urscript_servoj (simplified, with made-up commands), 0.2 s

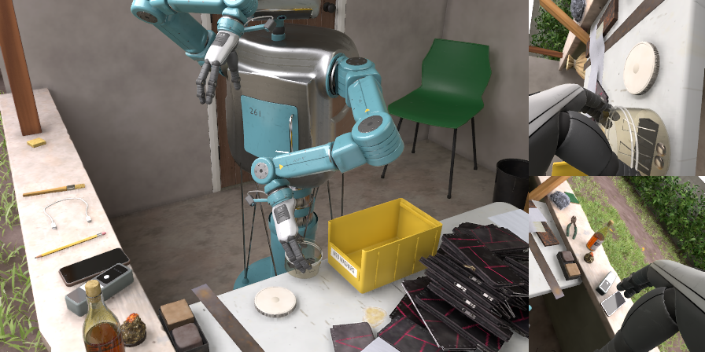R joints 139 7 -84 103 -87 96 -84, 408 43 419, 0 0 -100, 100 0 0, 96, tips 15 -12 123, 21 106 124, 4 106 125. L joints 93 39 -114 116 47 -107 105, 439 292 60, -27 43 -86, -85 -53 1, 78, tips 15 1 126, 21 -92 125, 4 -92 125. Torso joints 241. Camera 1339 801 816, -73 -50 -46, -56 83 -1
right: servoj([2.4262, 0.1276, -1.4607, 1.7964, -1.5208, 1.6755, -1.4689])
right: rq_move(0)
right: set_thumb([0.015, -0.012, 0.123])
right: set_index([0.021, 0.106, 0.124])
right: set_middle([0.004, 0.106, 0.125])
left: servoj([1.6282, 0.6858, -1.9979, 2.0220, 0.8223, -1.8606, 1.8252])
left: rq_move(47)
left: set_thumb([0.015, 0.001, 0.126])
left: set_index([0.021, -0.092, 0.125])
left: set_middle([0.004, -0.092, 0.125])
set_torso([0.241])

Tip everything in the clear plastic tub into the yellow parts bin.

left: servoj([1.6260, 0.6895, -1.9954, 2.0255, 0.8203, -1.8581, 1.8328])
left: rq_move(86)
left: set_thumb([0.015, -0.014, 0.128])
left: set_index([0.020, -0.079, 0.126])
left: set_middle([0.004, -0.085, 0.125])
